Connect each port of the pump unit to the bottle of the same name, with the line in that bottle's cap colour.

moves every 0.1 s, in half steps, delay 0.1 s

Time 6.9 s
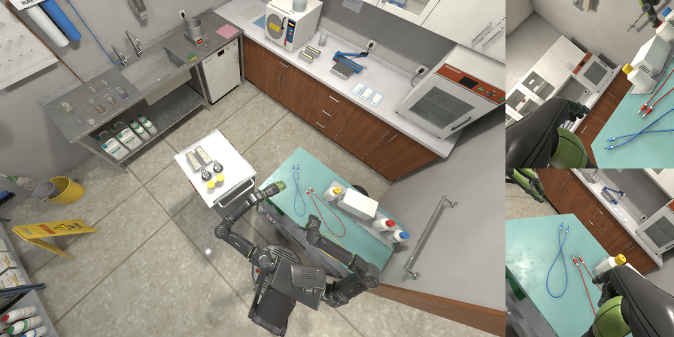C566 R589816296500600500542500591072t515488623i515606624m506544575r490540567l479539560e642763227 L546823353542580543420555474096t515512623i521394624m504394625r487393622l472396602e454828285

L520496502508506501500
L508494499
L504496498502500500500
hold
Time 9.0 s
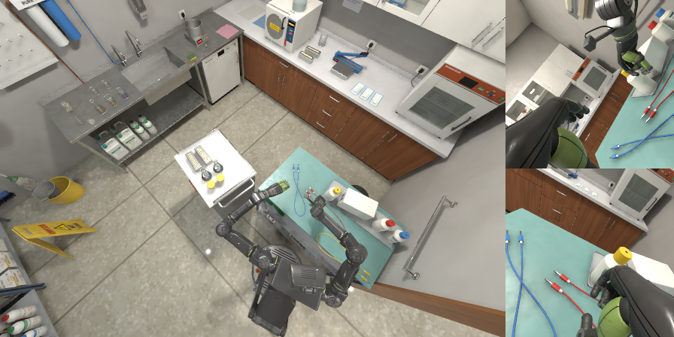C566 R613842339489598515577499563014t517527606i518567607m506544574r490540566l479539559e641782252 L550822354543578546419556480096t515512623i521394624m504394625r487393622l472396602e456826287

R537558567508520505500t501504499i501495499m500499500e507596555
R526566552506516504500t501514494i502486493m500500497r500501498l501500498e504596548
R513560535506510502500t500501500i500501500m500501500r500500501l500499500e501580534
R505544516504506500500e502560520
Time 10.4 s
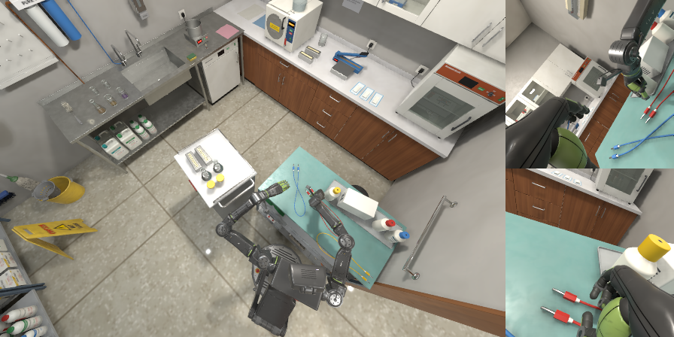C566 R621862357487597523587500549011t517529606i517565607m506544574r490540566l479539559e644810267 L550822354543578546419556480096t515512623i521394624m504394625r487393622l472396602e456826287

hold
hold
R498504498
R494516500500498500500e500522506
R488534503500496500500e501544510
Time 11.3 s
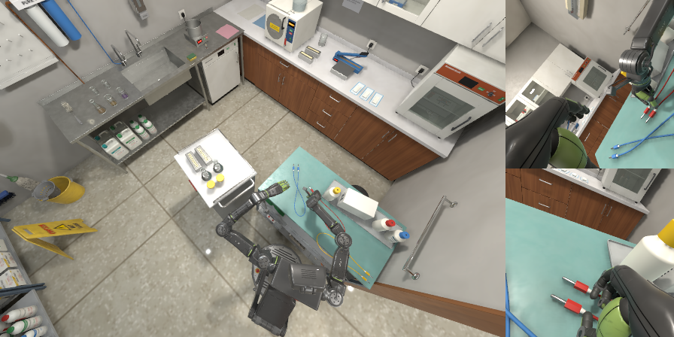C566 R617873359486597521585500553011t517529606i517565607m506544574r490540566l479539559e644820269 L550822355543578546419556480096t515512623i521394624m504394625r487393622l472396602e456826287

R496520500e496526504
R498512498e496520504
R500510498e498520502
R500508496e500516500
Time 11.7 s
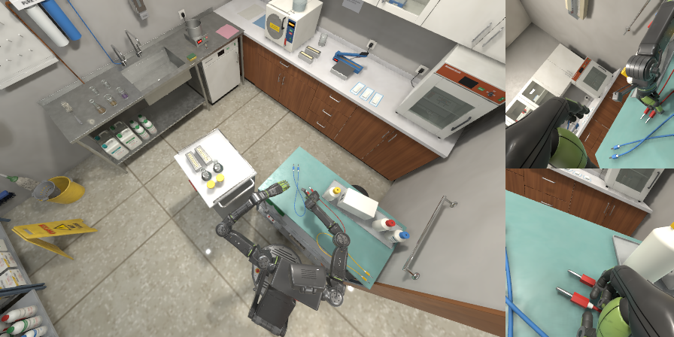C566 R616878359486597521584500554011t517529606i517565607m506544574r490540566l479539559e644827270 L550822354543578546419556480096t515512623i521394624m504394625r487393622l472396602e456826287

R502504496e500510500
Re498510502
hold
hold
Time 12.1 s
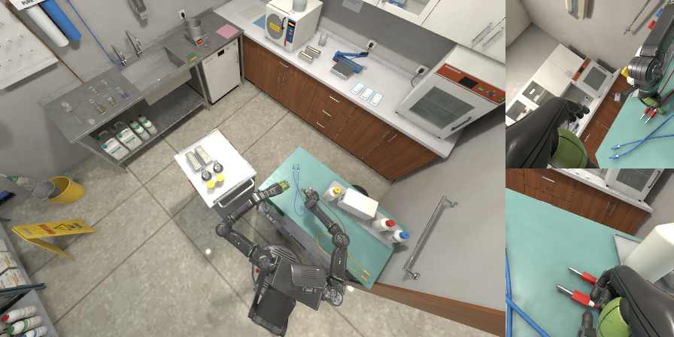C566 R616880359486597521584500554011t517529606i517565607m506544574r490540566l479539559e644830270 L550822354543578546419556480096t515512623i521394624m504394625r487393622l472396602e456826287

hold
hold
R500502498
R500506498
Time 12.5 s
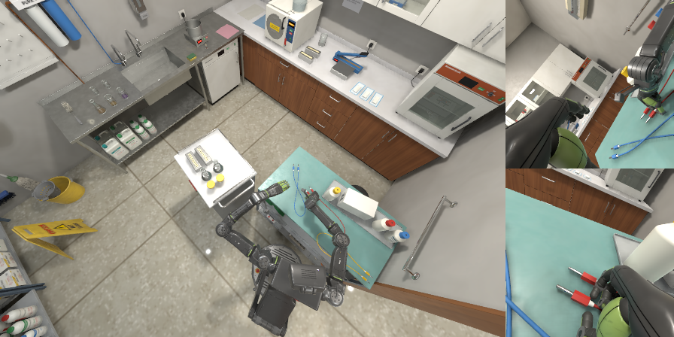C566 R616880359486597521584500554011t517529606i517565607m506544574r490540566l479539559e644830270 L550822354543578546419556480096t515512623i521394624m504394625r487393622l472396602e456826287

hold
hold
Rt500499501
hold
Rt500504501i500496501
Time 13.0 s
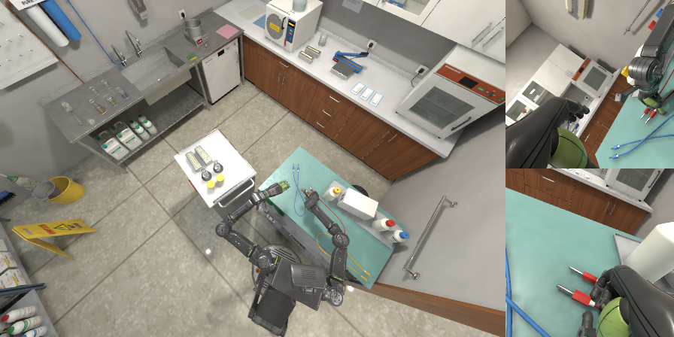C566 R616880359486597522584500554011t517529606i517565607m506544574r490540566l479539559e644830270 L550822354543578546419556480096t515512623i521394624m504394625r487393622l472396602e456826287

R500500498
R500498498i501495500
Rt500503500i501495500
Ri501495500
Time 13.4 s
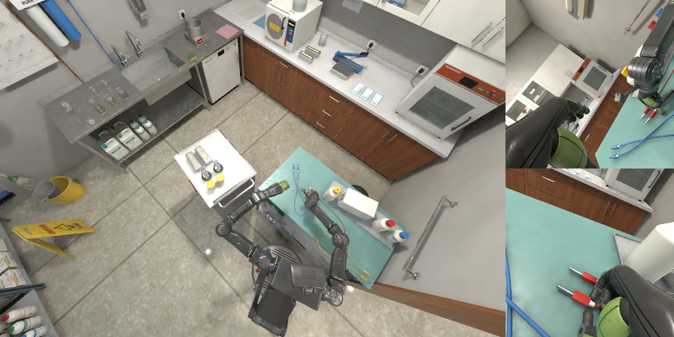C566 R616880359486597522584500554006t518532606i518561608m506544574r490540566l479539559e644830270 L550822354543578546419556480096t515512623i521394624m504394625r487393622l472396602e456826287

Rt500502500i500495500
Rt500502500i500495500
Rt500503500i501495500
Rt500499499i500499499
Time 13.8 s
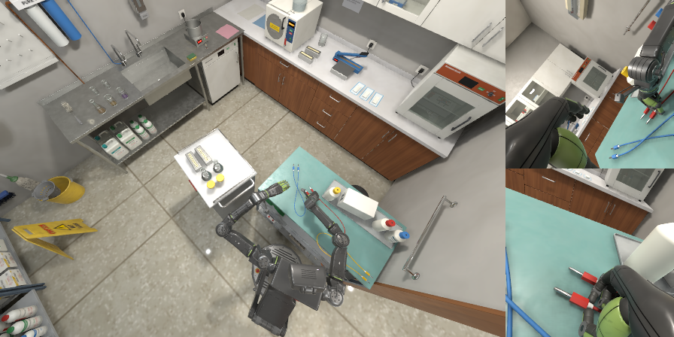C566 R616880359486597522584500554000t518534606i519556608m506544574r490540566l479539559e644830270 L550822354543578546419556480096t515512623i521394624m504394625r487393622l472396602e456826287

R500498496t500503498i500497497m500500499r500501498l500500499
R500492498t501508495i502493494m500500497r500500497l500500497
R502480498t501509495i502492495l501500497
R500462496t501506497i501494498m500500497r500500497
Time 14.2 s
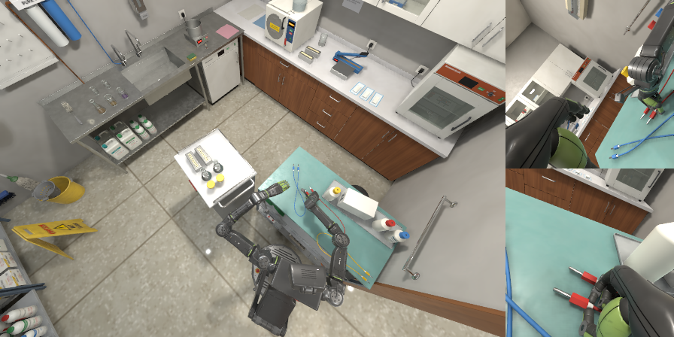C566 R616880359486597521584500554000t518535606i519554607m506544573r490540565l479539558e644830270 L550822355543578546419556480096t515512623i521394624m504394625r487393622l472396602e456826287

R501448492500500498500t500505498m500500497r500500497l501501498
R501436484499494490500m500500497l500500498
R500424478496490480500m500500497r500500497l500500498
R499416468492486473500t501506497m500500497l500500498
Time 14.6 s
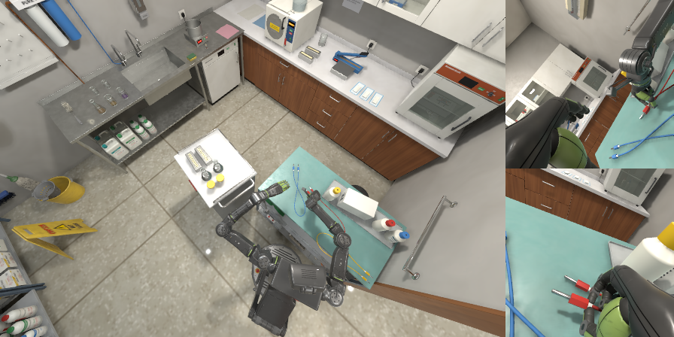C566 R616869357489597521583497555000t517535606i520553607m506544569r491540561l479540555e645824269 L550822354543578546419556480096t515512623i521394624m504394625r487393622l472396602e456826287

R497412460491484469500i501494497m500500497r499500497l500501498
R499418460489484469500
R501428466489482469500t501508496i501493496m500500497r500501498l500501498
R504434472491482467500t501507497i500494497
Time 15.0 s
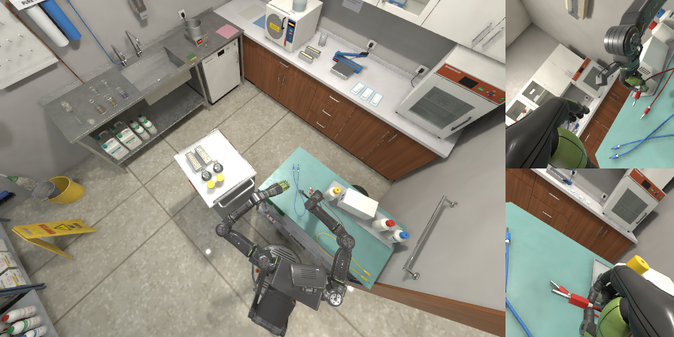C566 R617852350509599514574484565000t518535606i520553607m506544565r490540558l479540553e644811267 L550822354543578546419556480096t515512623i521394624m504394625r487393622l472396602e455826287

R510436477491484467500t501506497m500501498l500501499
R515434483491484469500r499501499
R523430488491482469500
R535426493491482467500
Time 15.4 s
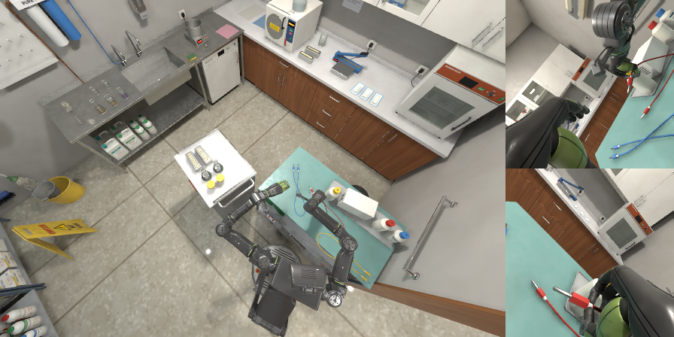C566 R619837345532594510559472576000t518535606i519553607m506545563r490541557l478542551e642801264 L550822354543578546419556480096t515512623i521394624m504394625r487393622l472396602e456826287

R542418497491484467500r500502499e501472484
R550416504491484469500e503478486
R557418513490484471500t501507497i501493497
R561418517492484471500t501509496i502492496
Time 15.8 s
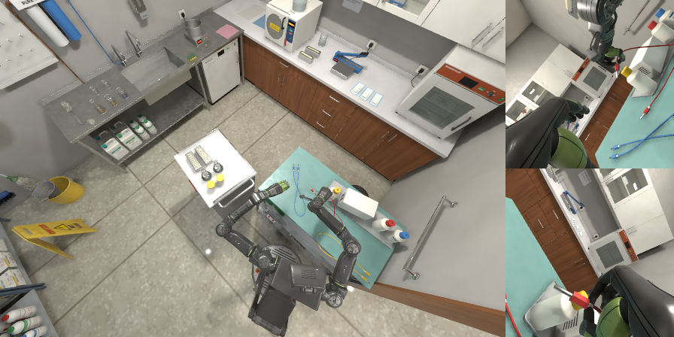C566 R629820345553585509541465585000t518535606i519553607m506545563r490543556l478542551e643794260 L550822354543578546419556480096t515512623i521394624m504394625r487393622l472396602e456826287

R563422519492484471500t501510495i502491495
R561428519492484471500t501512494i501489494
R553436516494486473500t501513493i499489493
R539456511496490480500t502514493i501487492
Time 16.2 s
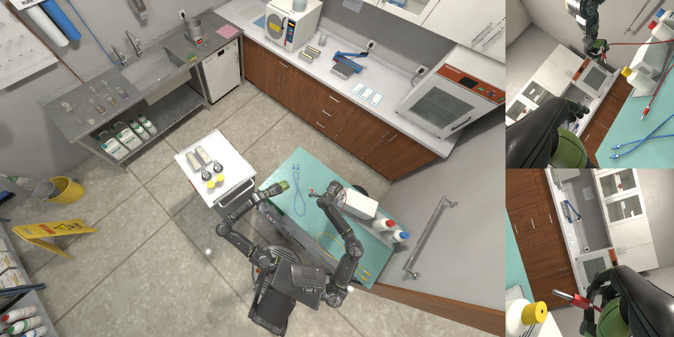C566 R643802350569572511522464591000t517536606i521553608m506545563r490543556l478542551e644789257 L550822354543578546419556480096t515512623i521394624m504394625r487393622l472396602e456826287

R524472506497492488500
R512486503t502512494i502489493
R504494498t501508497i501492496
Rt501507497i501494497
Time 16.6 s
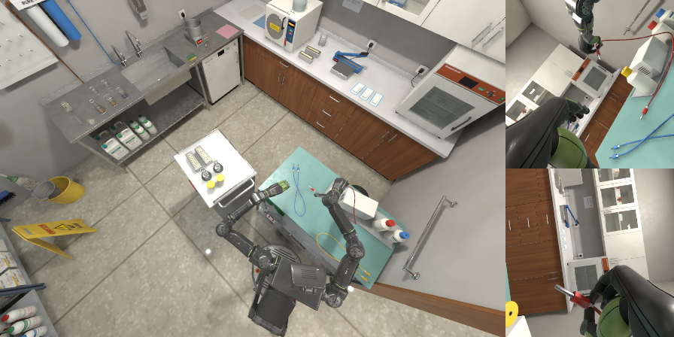C566 R649795353575565514513465593000t517536606i519553608m507545563r490543556l478542551e644788256 L550822354543578546419556480096t515512623i521394624m504394625r487393622l472396602e456826287

hold
hold
hold
B500499496
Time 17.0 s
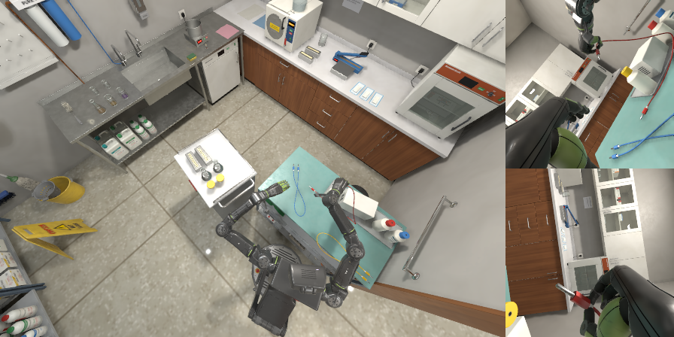C566 R649795353575565514513465593000t517536606i519553608m507545563r490543556l478542551e644788256 L550822354543578546419556480096t515512623i521394624m504394625r487393622l472396602e456826287

B500497485
B499495470
B498492456
B498490444
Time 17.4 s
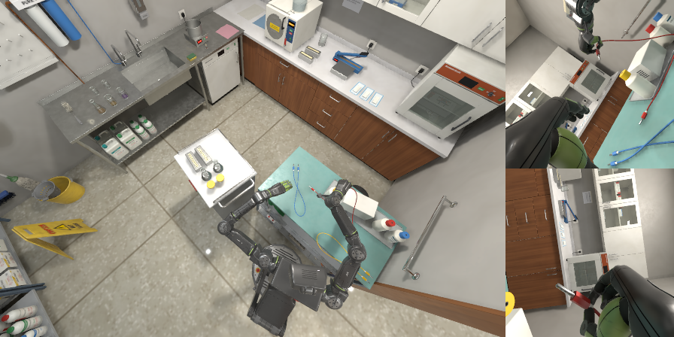C566 R656795348576565510517465592000t517536606i519553608m507545563r490543556l478542551e647788252 L557822355545578544419556483096t515512623i521394624m504394625r487393622l472396602e460826292

B498488437
B498487431
B498487429
B498488431
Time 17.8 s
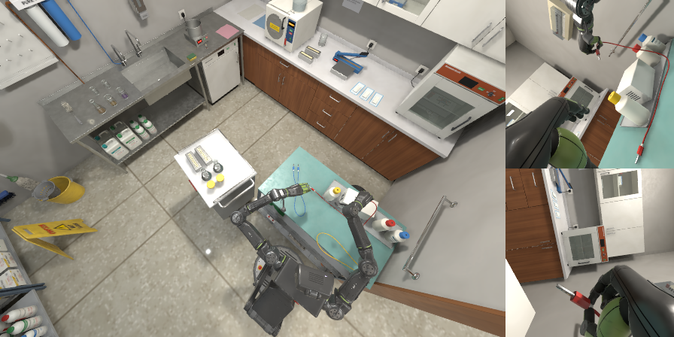C566 R686795325576565496535465587000t517536606i519553608m507545563r490543556l478542551e658788232 L590822350552578534417556499096t515512623i521394624m504394625r487393622l472396602e482826307

R498496498500500498500 B498489437
R496496498 B498490444
B499492456
B499494469
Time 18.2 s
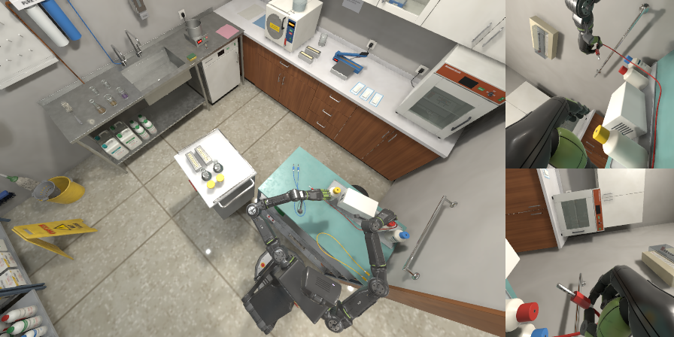C566 R710795296574564481551464578000t517536606i519553608m507545563r490543556l478542551e664788210 L621822339558578524418556516096t515512623i521394624m504394625r487393622l472396602e507826318

B499497484
hold
hold
hold
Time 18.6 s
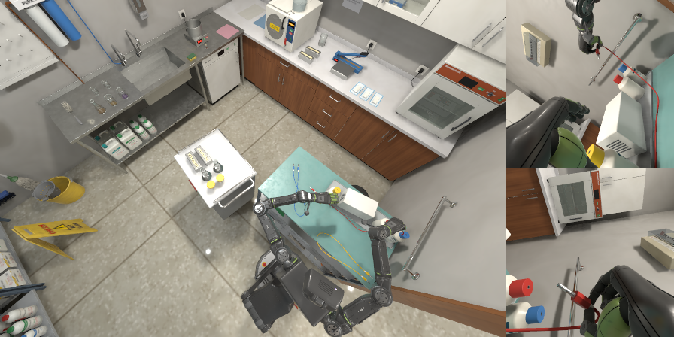C566 R716795286573564477555464575000t517536606i519553608m507545563r490543556l478542551e666788204 L630822335559578520419556521096t515512623i521394624m504394625r487393622l472396602e515826321

hold
hold
hold
hold
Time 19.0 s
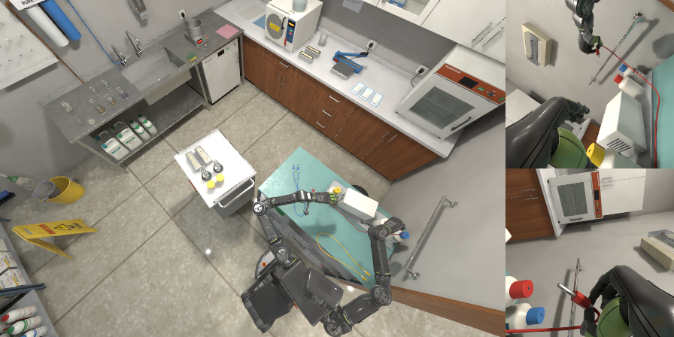C566 R716795287573564477555464575000t517536606i519553608m507545563r490543556l478542551e666788204 L630822335559578520419556520096t515512623i521394624m504394625r487393622l472396602e515826321

hold
hold
R502500498498498498500 L512492499502502498500
R506504500495496494500 L526486502506504497500
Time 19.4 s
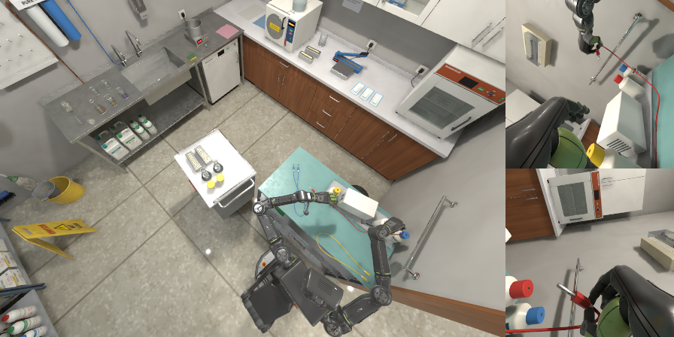C566 R716795287573564477555464575000t517536606i519553608m507545563r490543556l478542551e666788204 L630822335559578520420556521096t515512623i521394624m504394625r487393622l472396602e515826321

R514510505489492489500 L548478508513506493500
R517514509483488485500 L567470516517506487500
R519518512482486480500 L583464519519508486500
R523520514480484478500 L589462519519510486500
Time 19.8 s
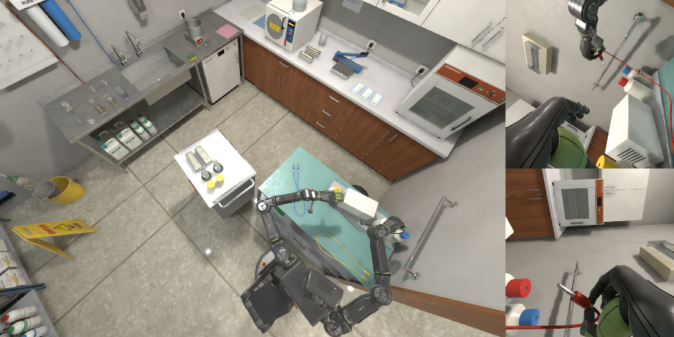C566 R719797288579556476548467581000t517536606i519553608m507545563r490543556l478542551e667789204 L640817338564573524424558528096t515512623i521394624m504394625r487393622l472396602e523823324

R525520514480484478500 L591462518519510486500
R523520514480484478500 L593466516521508486500e585486511
R523520512480484478500 L593472514521508486500
R523520512478484478500 L595474512523510484500
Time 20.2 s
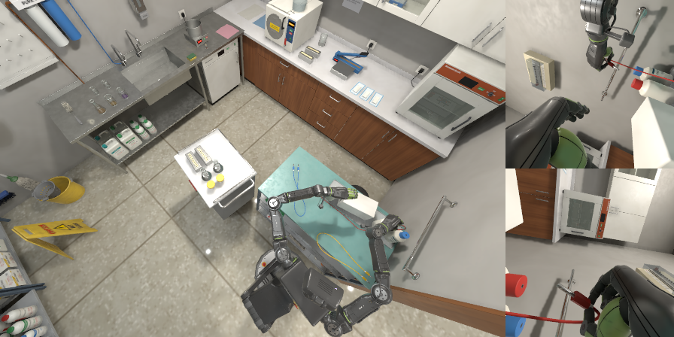C566 R725802292590538479533474591000t517536606i519553608m507545563r490543556l478542551e669792204 L661810343573562529432560543096t515512623i521394624m504394625r487393622l472396602e542820328

R523518510480484478500 L598484508523510484500
R523520510482484480500 L600490504523510484500
R529522510487490487500 L600498498521510484500
R535524513 L597506494519508486500e609522473
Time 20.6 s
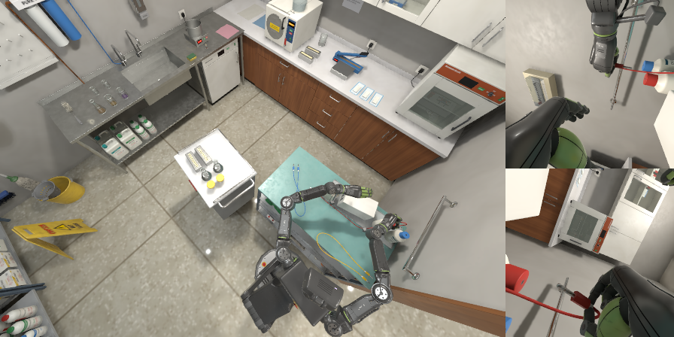C566 R730806296597520486518484597000t517536606i519553608m507545563r490543556l478542551e671795203 L683806346582548532443559558096t515512623i521394624m504394625r487393622l472396602e565823327

R535522513500498498500e494518528 L591514490517506487500
R533520511 L579516487515504489500
R522512506i502492495 L555516487511504493500
R512508501 L533506491506502495500
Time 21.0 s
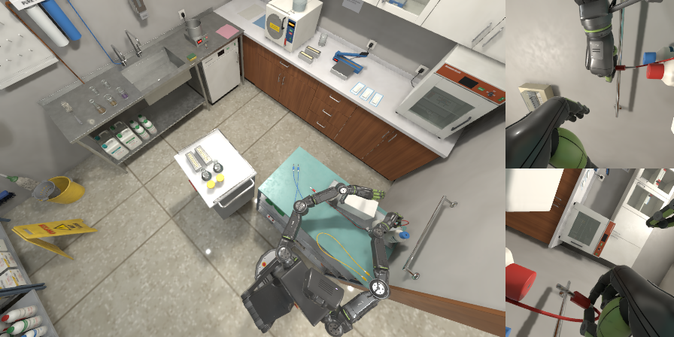C566 R738811300598517487515486598000t517536606i519553608m507545563r490543556l478542551e671799207 L704809345587537532452556567096t515512623i521394624m504394625r487393622l472396602e587828320

R504502498 L514500495504500498500
Ri499493496
L498496496
hold
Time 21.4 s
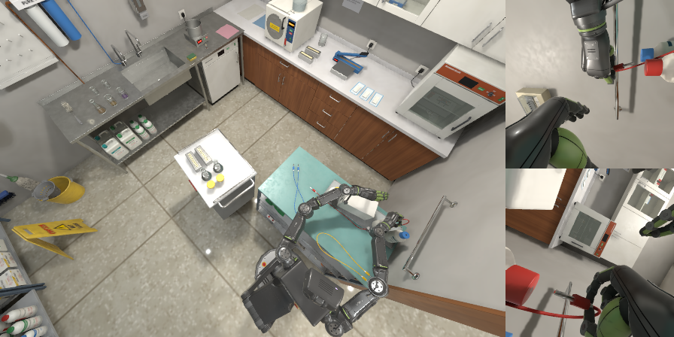C566 R740813300598517487515486598000t517536606i522553608m507545563r490543556l478542551e671801208 L709810344588534532453554570096t515512623i521394624m504394625r487393622l472396602e592828317

L498498496
hold
R500498496500502498500
R500500496500502494500
